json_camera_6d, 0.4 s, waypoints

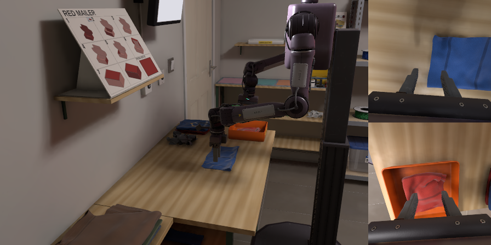R 364 -42 1983, -6 94 34, -95 -16 28, 48. L 155 163 1596, 2 95 32, 29 -31 91, 46. Base. Camera 1512, -2 -95 -32
{"right": {"position": [0.364, -0.042, 1.983], "rotation": [-0.314, 0.304, -0.899, -0.947, -0.161, 0.276], "gripper": 0.048}, "left": {"position": [0.155, 0.163, 1.596], "rotation": [-0.956, -0.073, 0.285, 0.293, -0.308, 0.905], "gripper": 0.046}, "base": [0.000, 0.000, 0.000]}

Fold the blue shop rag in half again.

{"right": {"position": [0.364, -0.042, 1.983], "rotation": [-0.314, 0.304, -0.899, -0.947, -0.161, 0.276], "gripper": 0.048}, "left": {"position": [0.155, 0.212, 1.625], "rotation": [-0.958, -0.070, 0.277, 0.283, -0.353, 0.891], "gripper": 0.043}, "base": [0.000, 0.000, 0.000]}
